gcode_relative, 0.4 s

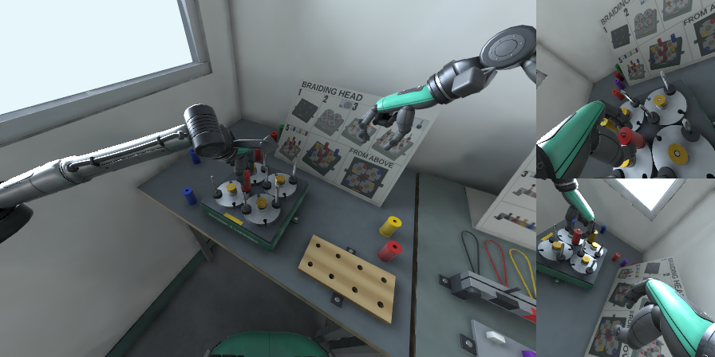R 537 -259 220, -1 0 -100, 70 71 -1, 37, tips 15 21 124, 24 73 125, 6 73 125, -10 40 66, -21 39 59. L 508 72 124, 0 0 -100, -98 20 0, 24, tips 15 -27 124, 24 -64 126, 6 -66 125, -10 -43 56, -22 -42 51. Base. Head 1 36. Camera 156 1 468, 71 1 -71, 2 -100 0

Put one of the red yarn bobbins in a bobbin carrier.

T1 G91 G1 X0.0 Y0.0 Z0.0 A0.0 B0.0 C0.0 S37.3
T2 G91 G1 X0.0 Y0.0 Z0.0 A0.0 B0.0 C0.0 S28.3
T2 M100 (thumb) -1.9 16.7 4.0
T2 M100 (index) 1.5 -10.6 1.9
T2 M100 (middle) 0.2 -8.3 1.7
